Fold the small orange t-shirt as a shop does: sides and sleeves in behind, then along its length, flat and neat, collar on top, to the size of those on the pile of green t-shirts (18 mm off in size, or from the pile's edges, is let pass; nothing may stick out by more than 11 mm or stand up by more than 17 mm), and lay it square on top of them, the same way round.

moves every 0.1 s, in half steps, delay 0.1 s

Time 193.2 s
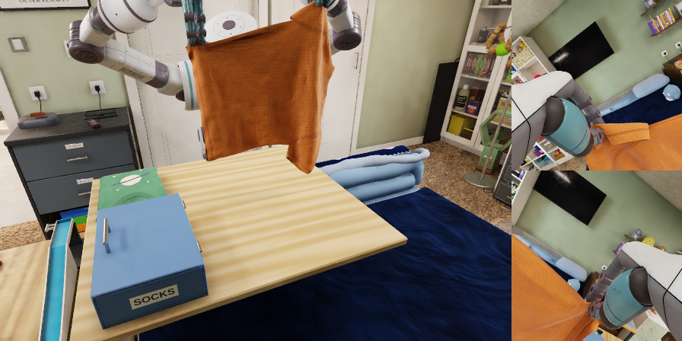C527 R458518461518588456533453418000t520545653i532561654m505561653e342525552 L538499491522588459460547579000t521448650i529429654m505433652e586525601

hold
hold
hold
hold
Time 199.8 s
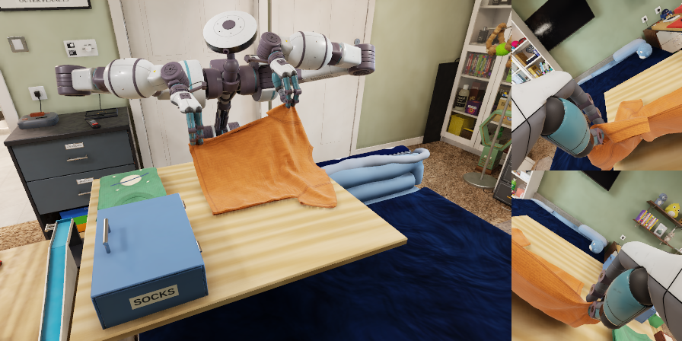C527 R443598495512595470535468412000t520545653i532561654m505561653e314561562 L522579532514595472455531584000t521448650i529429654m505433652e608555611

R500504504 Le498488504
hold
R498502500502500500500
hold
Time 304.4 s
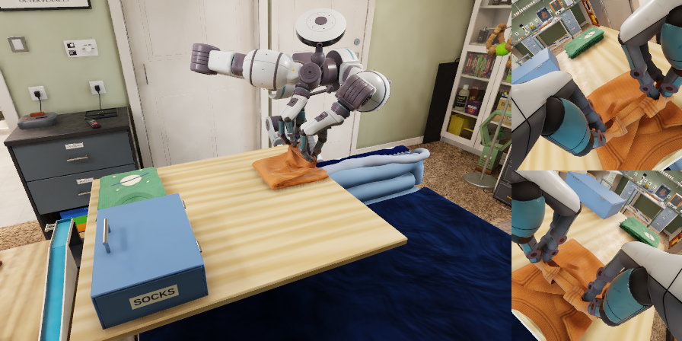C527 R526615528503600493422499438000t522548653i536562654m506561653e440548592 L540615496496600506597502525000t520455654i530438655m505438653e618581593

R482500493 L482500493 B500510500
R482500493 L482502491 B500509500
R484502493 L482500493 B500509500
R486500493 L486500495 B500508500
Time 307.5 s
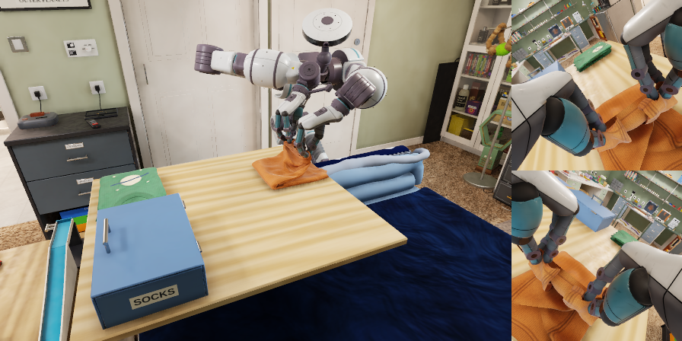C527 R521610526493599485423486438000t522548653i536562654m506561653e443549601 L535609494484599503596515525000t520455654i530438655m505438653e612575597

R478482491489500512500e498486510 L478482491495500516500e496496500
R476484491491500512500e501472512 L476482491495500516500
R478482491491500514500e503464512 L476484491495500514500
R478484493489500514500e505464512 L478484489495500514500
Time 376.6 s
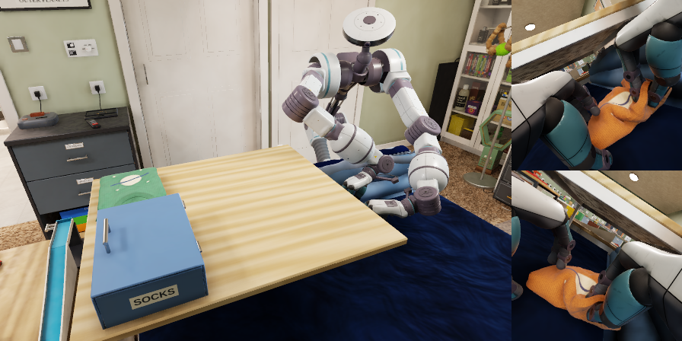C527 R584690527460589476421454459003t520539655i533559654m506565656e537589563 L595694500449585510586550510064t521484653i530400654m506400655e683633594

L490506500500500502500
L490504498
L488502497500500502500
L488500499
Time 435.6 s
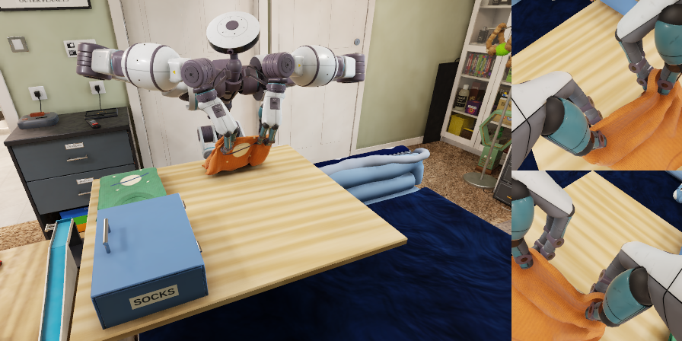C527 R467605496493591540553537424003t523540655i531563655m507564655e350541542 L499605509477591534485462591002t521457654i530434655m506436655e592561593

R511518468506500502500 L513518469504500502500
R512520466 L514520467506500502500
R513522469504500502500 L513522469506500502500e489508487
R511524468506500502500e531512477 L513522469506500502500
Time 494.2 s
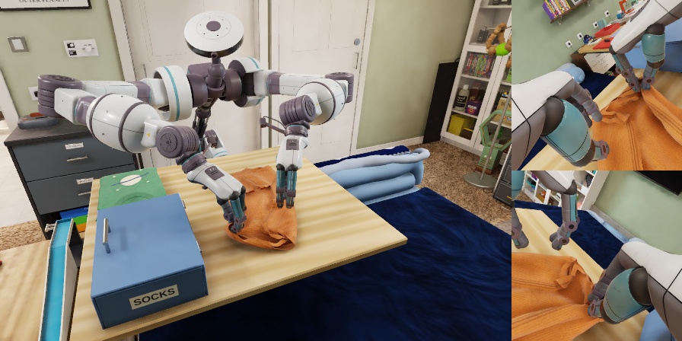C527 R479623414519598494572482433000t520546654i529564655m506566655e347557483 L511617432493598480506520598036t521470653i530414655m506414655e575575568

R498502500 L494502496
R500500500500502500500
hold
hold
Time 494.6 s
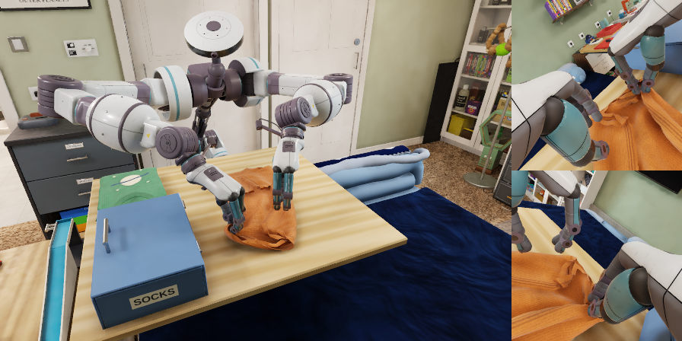C527 R479624414519598494571482432000t520546654i529564655m506566655e347557483 L510617431493598479505521598036t521470653i530414655m506414655e574575567

hold
L496502496502500500500e494492494
L490504490504500502500
L483506481504498504500
L479508477506498504500
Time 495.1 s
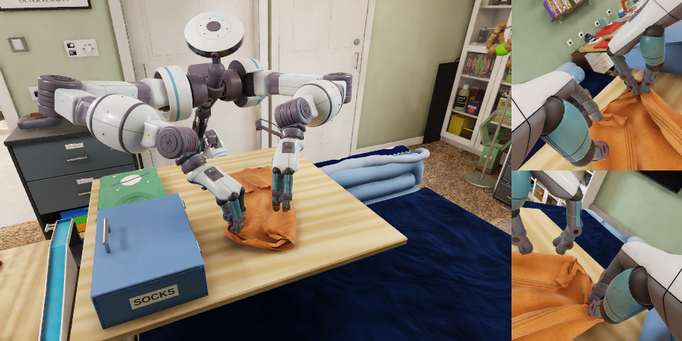C527 R479624414519598494571482432000t520546654i529564655m506566655e347557483 L509618430493598481505520598036t521470653i530414655m506414655e573575566

L479512477508498504500
L479514479508498504500
L483518481508496506500
L485520481506496506500
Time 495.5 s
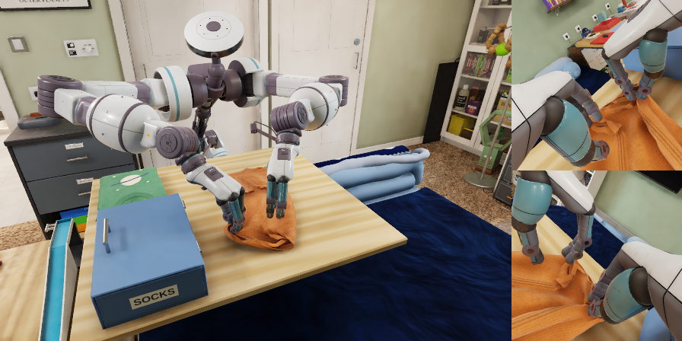C527 R479624414519598494571482432000t520546654i529564655m506566655e347557483 L505620426490598486503515599036t521470653i530414655m506414655e567576560

L487524485506498504500
L489526487506498502500e483506485
L493528488506498502500e485504487
L492530490504500500500
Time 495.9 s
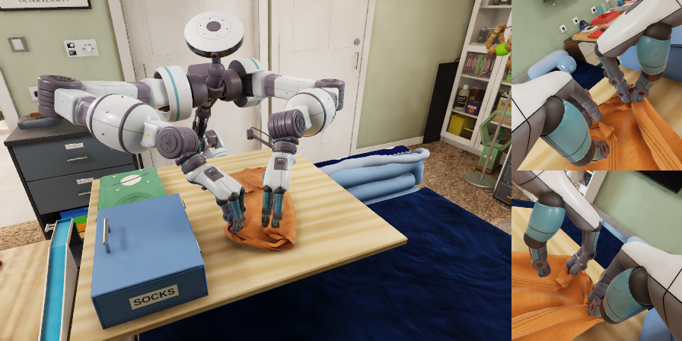C527 R479624414519598494571482432000t520546654i529564655m506566655e347557483 L502625423486599490500510600036t521470653i530414655m506414655e563578556

L494528494
L496520496502500500500
hold
L500504500
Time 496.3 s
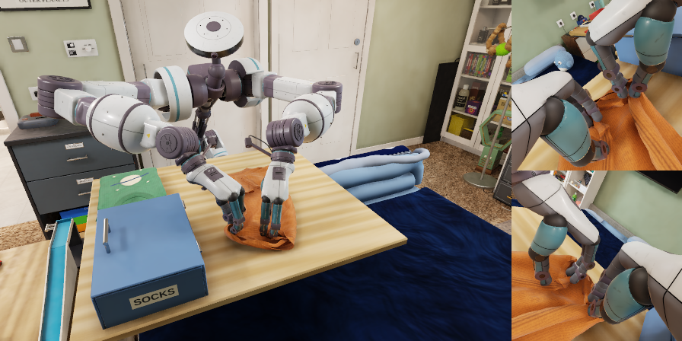C527 R479624414519598494571482432000t520546654i529564655m506566655e347557483 L500631421486599493500507600036t521470653i530414655m506414655e560580554

hold
hold
Lt500498500i500502500m500503500
Lt500494500i500506500m500506500
hold
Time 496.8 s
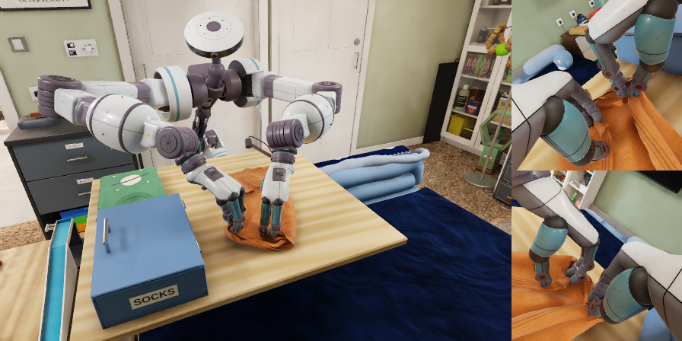C527 R479624414519598494571482432000t520546654i529564655m506566655e347557483 L500631421486599493500507600033t521469653i530415655m506415655e560581554

Lt500495500i500506500m500506500
Lt500495500i500506500m500506500
Lt500495500i500506500m500506500
Lt500495500i500506500m500506500
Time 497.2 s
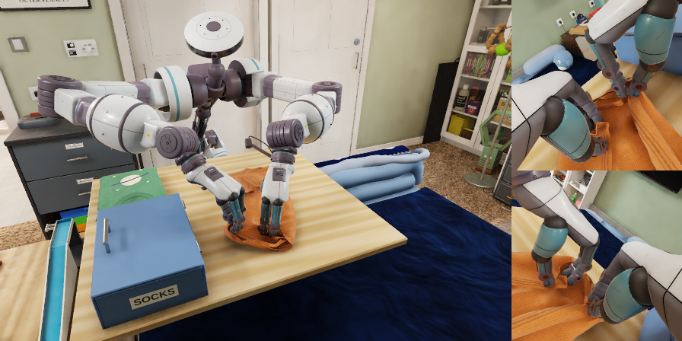C527 R479624414519598494571482432000t520546654i529564655m506566655e347557483 L500631421486599493500507600020t522463654i530423655m506423655e560581554

Lt500494500i500506500m500506500
Lt500494500i500506500m500506500
Lt500494499i500507499m500507499
Lt500493499i500507499m500507499
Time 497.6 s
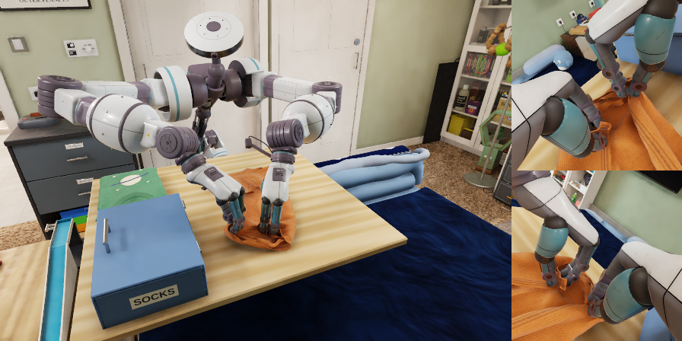C527 R479624414519598494571482432000t520546654i529564655m506566655e347557483 L500631421486599493500507600007t522458654i530430655m506430655e560581554

Lt500493499i500506499m500506499
Lt500499500i500506500m500506500
Li500506499m500506499
Lt500491498m500504498
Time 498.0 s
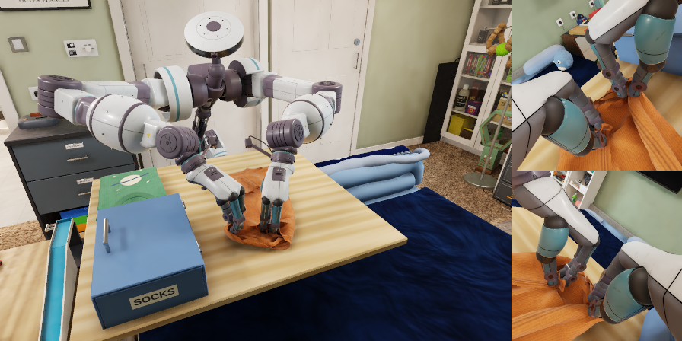C527 R479624414519598494571482432000t520546654i529564655m506566655e347557483 L500631421486599493500507600003t522458654i530434656m506435656e560581554

Lt501479493i499511495m501506496
Lt503469489i499517493m501509495
Lt503466487i498520491m501511494
L500502500i498520491
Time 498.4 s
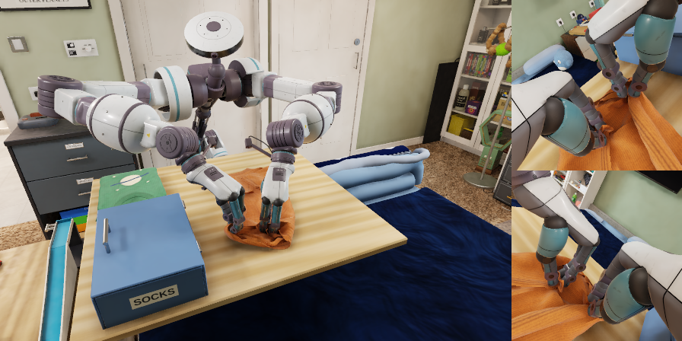C527 R479624414519598494571482432000t520546654i529564655m506566655e347557483 L500631421486599493500507600000t522456654i532436655m506435655e560581554

hold
Li491513494
hold
Li493515493
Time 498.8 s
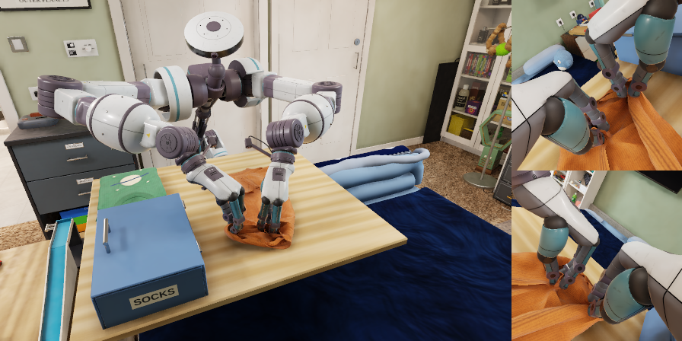C527 R479624414519598494571482432000t520546654i529564655m506566655e347557483 L500631421486599493500507600000t518452653i533438654m505435655e560581554

Li498518491
hold
hold
hold
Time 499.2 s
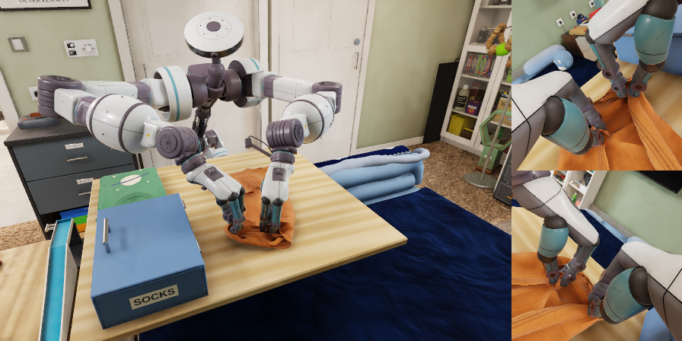C527 R479624414519598494571482432000t520546654i529564655m506566655e347557483 L500631421486599493500507600000t518452653i531437655m505434656e560581554

Li498519492
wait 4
L502496500500500498500m501513494
L504490500498500498500
L506480500496500498500
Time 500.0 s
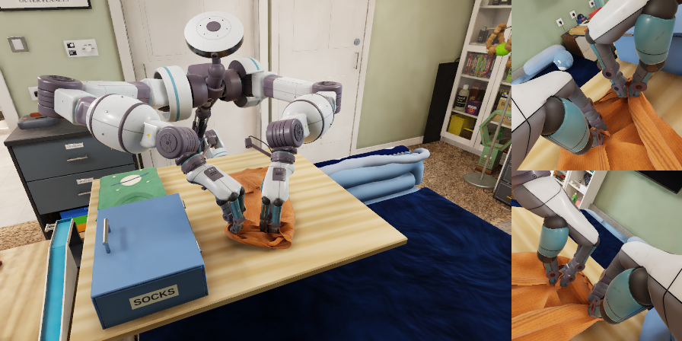C527 R479624414519598494571482432000t520546654i529564655m506566655e347557483 L501630421486599493500507600000t518452653i531437655m505434656e560580554

L508474502496500496500
L512470505496498496500t507470488
L514474505496498496500
L518476503496498496500
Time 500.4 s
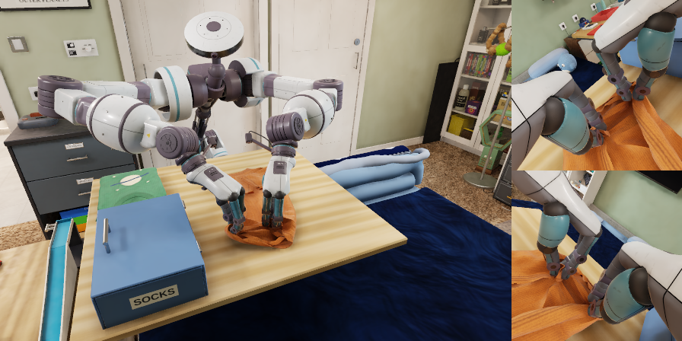C527 R479624414519598494571482432000t520546654i529564655m506566655e347557483 L502626422489599491500510600000t518452653i531437655m505435656e562578555

L518478505496498498500e513482515
L520480505494498498500
L524482507494498498500
L530486507496496498500
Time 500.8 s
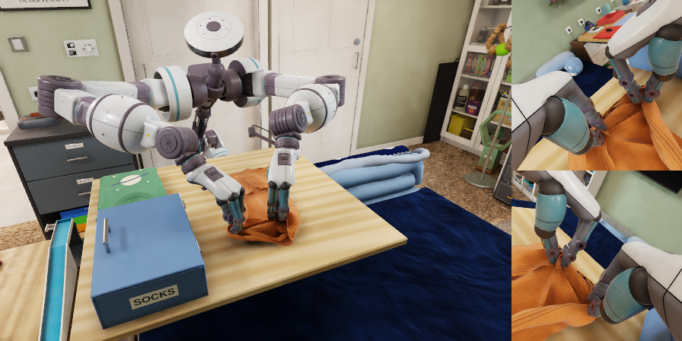C527 R479624414519598494571482432000t520546654i529564655m506566655e347557483 L506621422491599487499513599000t518452653i531437655m505435656e564575557

L530488507496496498500
L524490505496498498500
L518494505496498498500
hold
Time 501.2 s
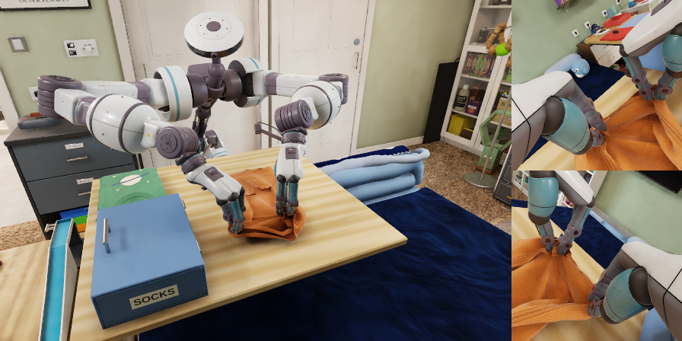C527 R479624414519598494571482432000t520546654i529564655m506566655e347557483 L512618424493598483497517599000t518452653i531437655m505435656e568574561

hold
hold
hold
hold
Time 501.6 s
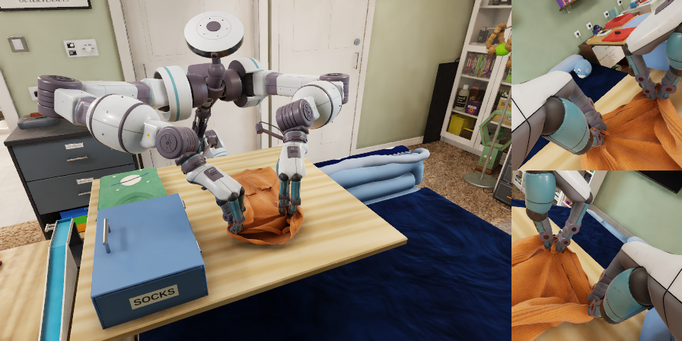C527 R479624414519598494571482432000t520546654i529564655m506566655e347557483 L513618424494598482496517598000t518452653i531437655m505435656e569574562

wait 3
Lt506476492i498515494m502511495
Lt505482494i499511496m502508496
Lt505486496i499508497
Lt505488497i500507498m500507497
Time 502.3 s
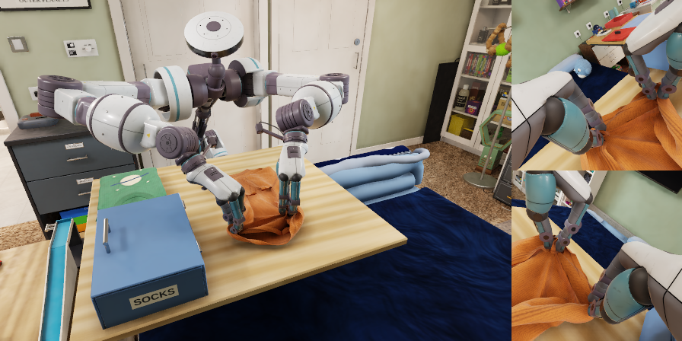C527 R479624414519598494571482432000t520546654i529564655m506566655e347557483 L513618424494598482496517598000t518453654i530437655m506435656e569574562

Lt504490497i499505498m500506497
L502498500t504491498i499505498
L506498500t504492498i499504498
L510498502i500504499
L512500503t504493499m500505498
L514498503i500504499
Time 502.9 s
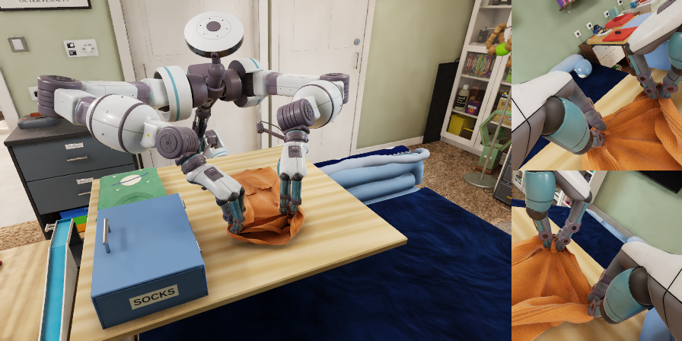C527 R479624414519598494571482432000t520546654i529564655m506566655e347557483 L514618424494598482496517598000t518454654i530436655m506435656e569574562

L514498503
L514498505
L514498505e506492506
L516498505
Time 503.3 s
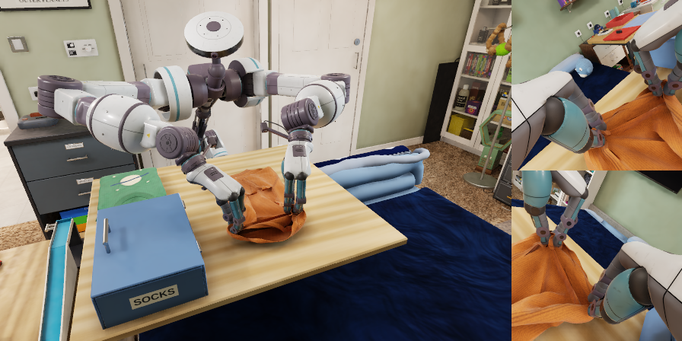C527 R479624414519598494571482432000t520546654i529564655m506566655e347557483 L517618425494598482496517598000t519454654i531436655m505436656e570575563

L516498503
L514500503
L514498503
L514498505
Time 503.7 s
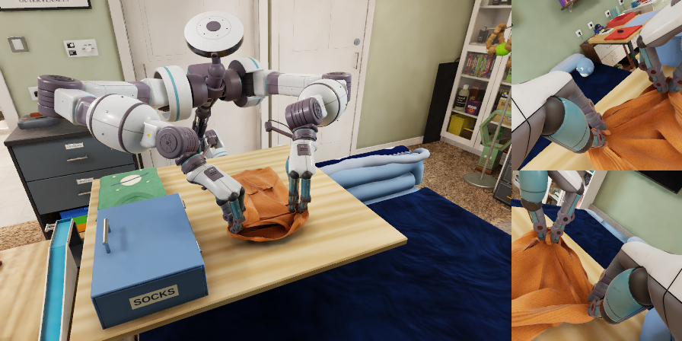C527 R479624414519598494571482432000t520546654i529564655m506566655e347557483 L520617425494598482496517598000t519454654i531436655m505436656e572574565

L514498505
L510498502
L506500500
L502500500
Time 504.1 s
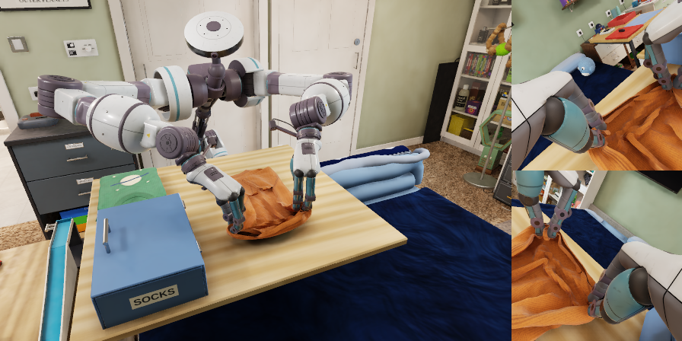C527 R479624414519598494571482432000t521546654i529564655m506566655e347557483 L523617426494598482496517598000t519454654i531436655m505436656e573574566

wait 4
Lt503490498i499506498m501505498
Lt504482495i499511496m501507497
R500496500 L504496500500500498500t505472490i498518493m501511495
R498494500 L508494502t506466486i498522490m501513493
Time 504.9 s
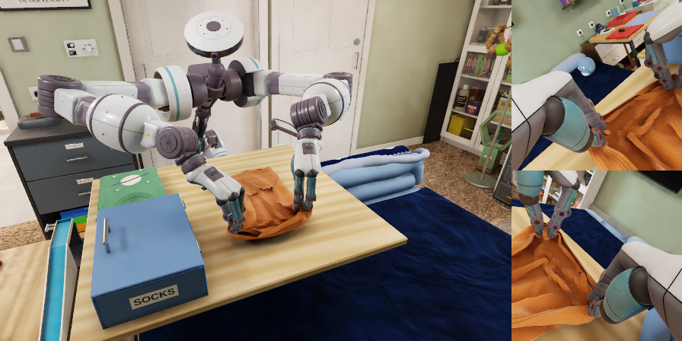C527 R479624414519598494571482432000t521546654i529564655m506566655e347557483 L523617426494598482496517598000t519454655i530436655m505436656e573574566

R496488502498502500500 L514488505500496498500
R496486502498504500500 L518486507498494496500m503512493
R496484502498506502500 L522482509498494494500
R494484502498506502500 L526484509498494494500
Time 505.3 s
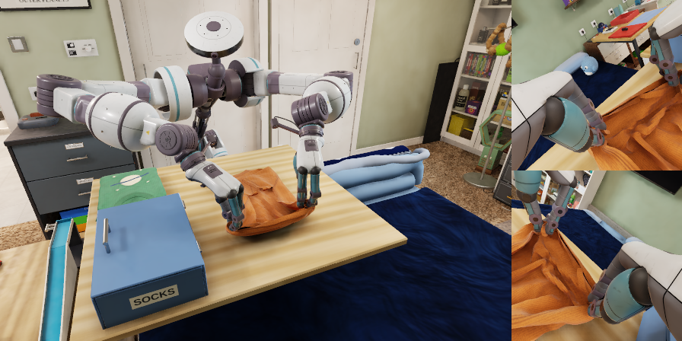C527 R478622414519598493570481432000t521546654i529564655m506566655e346556484 L525615427496598482495518598000t519452654i530436655m504437656e574572567

R496484502498504500500 L528488507498492496500e509484514
R494486502498504500500 L526492507498492496500
R494486502498506500500 L526494507498494494500
R494488500498506500500 L526498509498494494500
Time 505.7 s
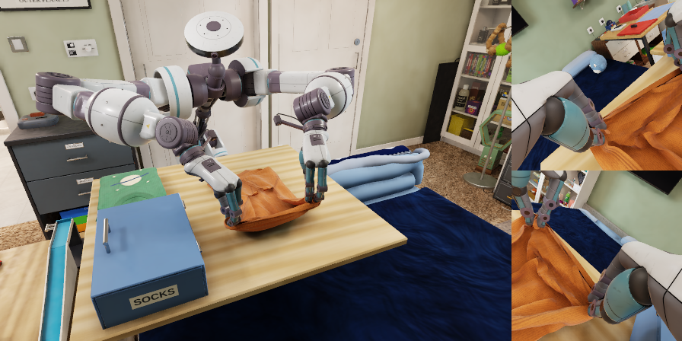C527 R477618415518598491568481429000t520546654i529564655m506566655e345555485 L531612429500598480490520598000t520452654i530436655m506436656e576570570

R494488498496506502500 L530500507500492494500
R494488498496508504500 L530502507502492496500
R492490498498510504500 L530504507500492496500
R492492498498510504500 L530506509500492496500
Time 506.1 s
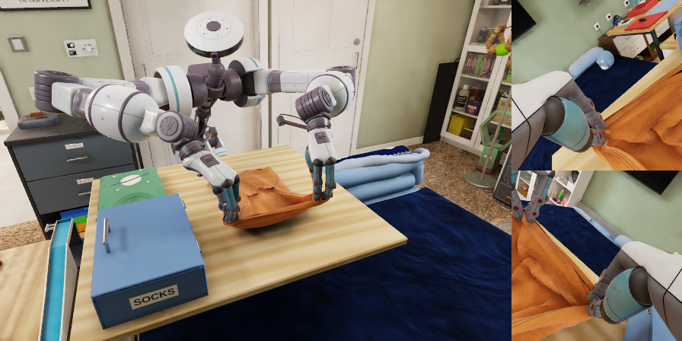C527 R476616414517598487565479427000t520546654i529564655m506566655e344553486 L537612430505598480486520597000t520452654i530436655m506436656e577569572

R492494498496510504500 L530508509502492496500e506494508
R490494496496508504500 L528508507502492496500e504492506
R490496496498506504500 L522508505500494496500e504494506
R492498496500506504500 L518506503500496496500
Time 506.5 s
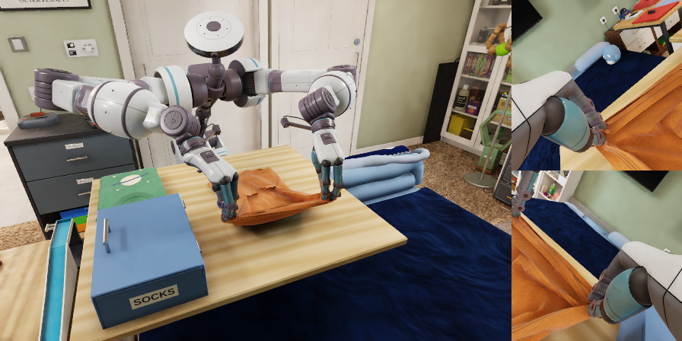C527 R475614414514598484561479423000t520546654i529564655m506566655e344552486 L542613432508598481482520596000t520452654i530436655m506436656e579569574

L514504503
hold
hold
hold
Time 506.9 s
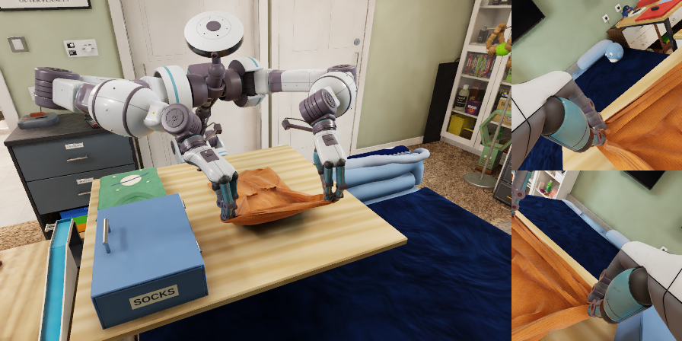C527 R475614414513598484559480422000t520546654i529564655m507566655e345551486 L544614432509598481480521596000t520452654i530436655m507436656e579569574

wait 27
R496504498498502502500 L506502500
R498508498498502504500 L502506500500498496500
R502516496496504506500e508506494 L498514498502498494500
R506520494496504506500 L494518496502498494500
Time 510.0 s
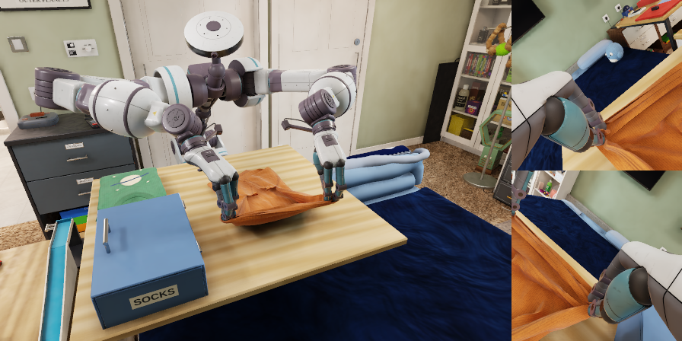C527 R475614414512598483559479422000t520546654i529564655m507566655e345551486 L543614432510598481480521596000t520452654i530436655m507436656e579569574

R504524492494504506500 L496522496500496494500
R502524492494506506500 L498524498500496492500
R502524492494508506500 L498524498500496492500
R502524492494508504500 L500522496498496494500
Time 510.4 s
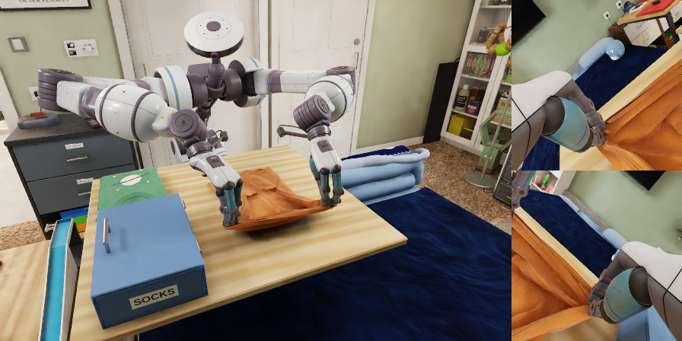C527 R476619413508597479558478422000t520546654i529564655m506566655e348552484 L542618431514597481479521596000t520452654i530436655m507436656e577570572

R500526490496506504500 L502524496498496494500
R501526488496506504500 L502526494498496494500
R503526486494508504500 L502526492498498494500
R503526488494508504500 L504526492498498494500e492504490
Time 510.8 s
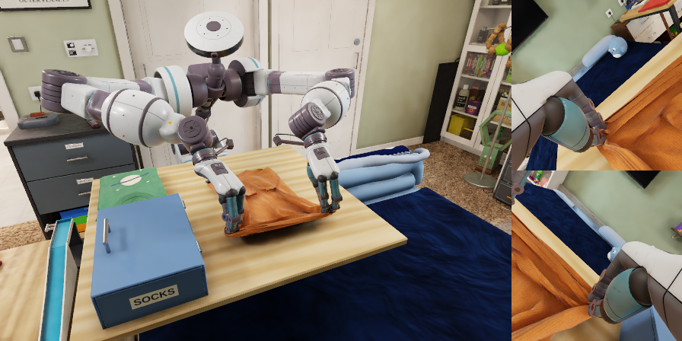C527 R477623411505597476555477420000t520546654i529564655m506566655e352553482 L541623430518596480478523595000t520452654i530436655m507436656e576572570

R503524488494506504500 L506524492500496494500
R501522488496506502500 L506522492500496494500
R501520488496506502500 L504518492498496494500
R498514490 L504514494
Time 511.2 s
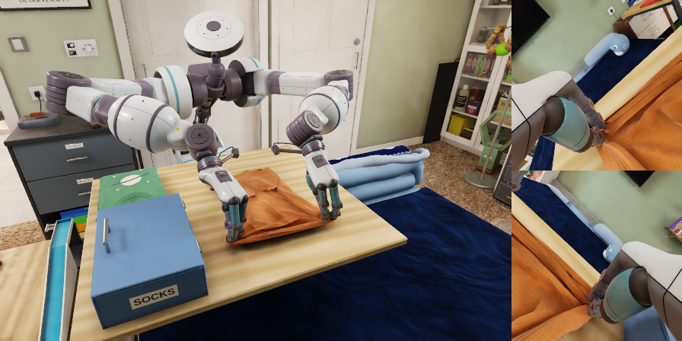C527 R478628408503596472552475419000t520546654i529564655m506566655e355554481 L542627428522596480477525594000t520452654i530436655m507436656e575573568

L504508498
hold
R496502498
R496504498500502502500
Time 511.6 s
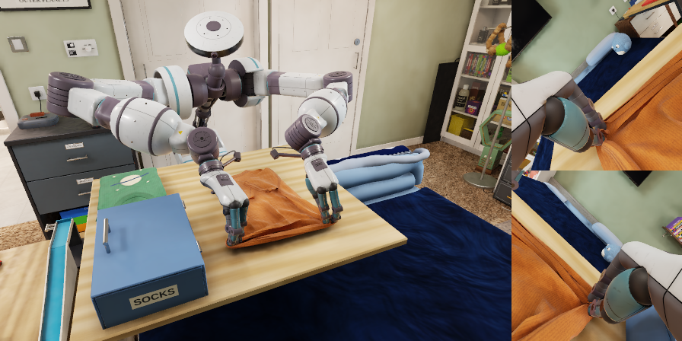C527 R479629407502596471551474418000t520546654i529564655m506566655e356555480 L542629427523595479477526594000t520452654i530436655m507436656e574574567

hold
hold
R500500500500500500500 L500500500500500500500
hold
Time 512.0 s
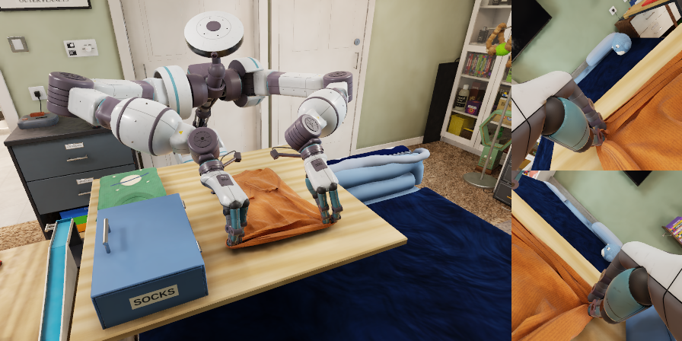C527 R479629407502596471551474418000t520546654i529564655m506566655e357555480 L542629427523595479477526594000t520452654i530436655m507436656e574574567

hold
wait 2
Rt503525490i500485494m500495496 Lt504476490i499515494m500507495
Rt502504497i501504499m499509499 Lt502498496i499495499m499490499
Rt501484499i501519500m499521500 Lt502516499i499479500m499482500
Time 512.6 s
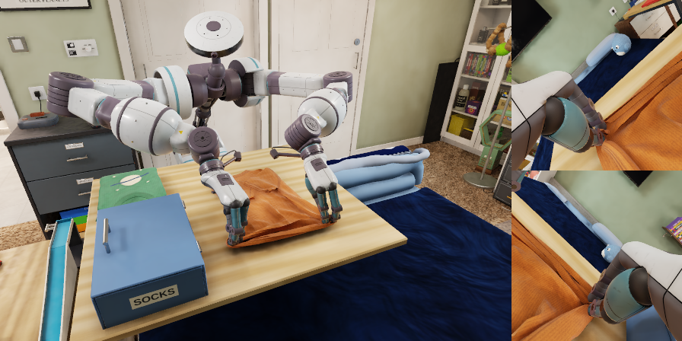C527 R479629408502596471551474418000t520546654i529564655m506567655e357555480 L542629427523595479477526594000t520453654i531436655m506435656e574574567

Rt501480499i501523500m500516499 Lt502521500i499478500m500476501
Rt500480500i500518499m500514499 Lt501521501i499481499m500485499
Rt500492500i500509499m500506500 Lt500509500i500492499m500492498
Rm500503501 Lm500499499
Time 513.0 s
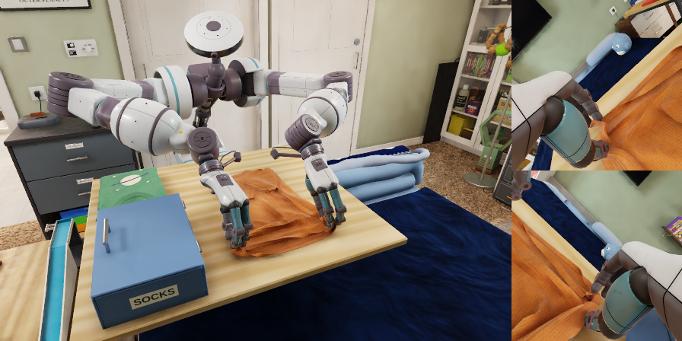C527 R479629407502596471551474418039t521528653i530586654m506587654e357555480 L542629427523595479477526594039t521472653i530413655m506412655e574574567

hold
hold
hold
Lt500500501
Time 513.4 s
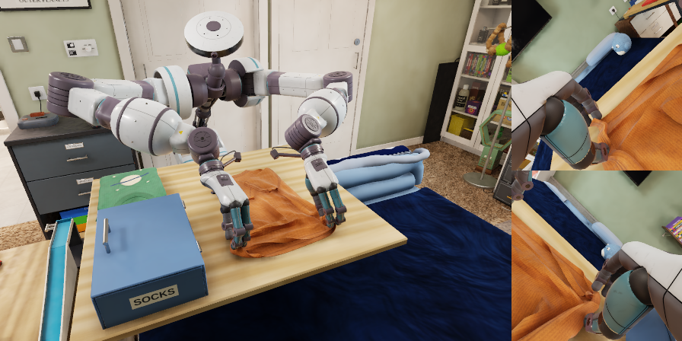C527 R479629407502596471551474418041t521527653i530588654m506589655e357555480 L542629427523595479477526594041t521473653i530411654m506412655e574574567

hold
hold
hold
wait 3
R498492498 L504494502
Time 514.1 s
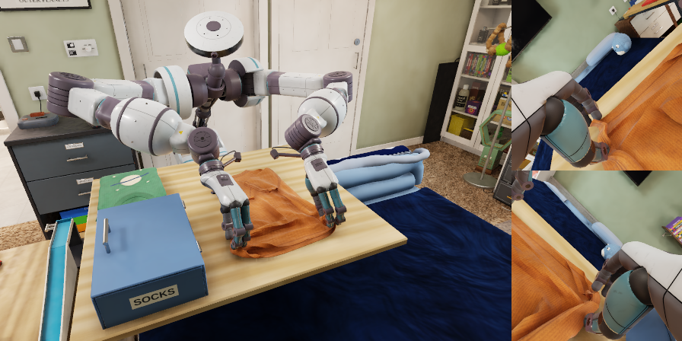C527 R479629407502596471551474418041t521527653i530588654m506589655e357555480 L542629427523595479477526594040t521472654i530411654m506412655e574574567

R494484496 L508486502
R492470496502500498500 L510470504500500502500
R494460498502500496500 L510460504500502504500
R496454500502500496500 L510454504500502506500
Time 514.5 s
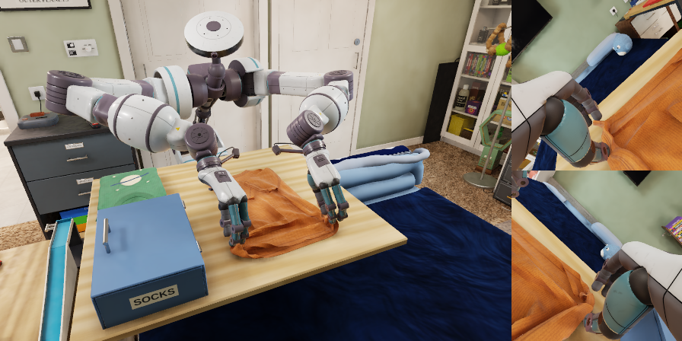C527 R478625407502596472551474418041t521527653i530588654m506589655e356554481 L544625428522595479477526594040t521473654i530411654m506412655e575573568

R496458500504500496500 L508456506502502506500e506476510
R496460502506498496500 L504460508504500508500e505476512
R496462508508498498500 L501460512504500510500e507476514
R495464514510498498500 L499464520504502510500e509480514
